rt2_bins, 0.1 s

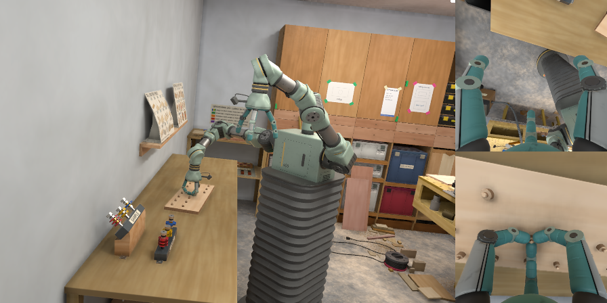R 307 -509 16, 1 0 -100, 96 28 0, 7, tips 0 -11 132, 10 6 132, -10 6 132. L 562 114 503, 0 0 -100, 0 -100 0, 142, tips 0 82 147, 71 -41 147, -71 -41 147. Base. Camera 1539 943 711, -70 -68 -22, -71 69 10

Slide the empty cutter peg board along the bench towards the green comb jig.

0 125 114 128 128 128 128 249 128 128 128 128 128 128 128 128 128 128 128 128 128 128 128 0 128 128 128 128 128 128 128 128 128 128 128 128
